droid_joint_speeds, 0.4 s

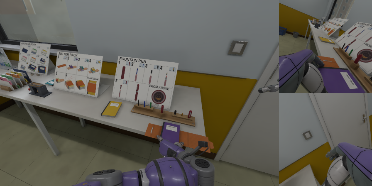R joints 98 68 -66 114 46 -58 117, 599 -253 340, 58 58 -57, 71 -71 0, 96, tips 15 -12 123, 21 105 124, 4 106 126, -13 107 122. L joints 57 -2 -68 70 -29 -104 166, 559 19 15, 82 3 -57, 2 -100 -3, 70, tips 15 12 123, 15 -101 125, 6 -44 74, -10 -40 65. Torso joints 478. Base. Head 19 33. Camera 147 29 530, 80 27 -54, 32 -95 0

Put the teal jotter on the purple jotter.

[0.00, 0.00, 0.00, 0.00, 0.00, 0.00, 0.00, 0.00, 0.000, 0.000, 0.000, 0.000, 0.000, 0.000, 0.000, 0.000, 0.000, 0.000, 0.000, 0.000, -0.09, 0.10, 0.15, 0.44, -0.16, -0.13, -0.31, 0.27, 0.000, 0.000, 0.000, 0.000, 0.000, 0.000, 0.000, 0.000, 0.000, 0.000, 0.000, 0.000, 0.000, 0.000, 0.000, 0.000, 0.00, 0.00]
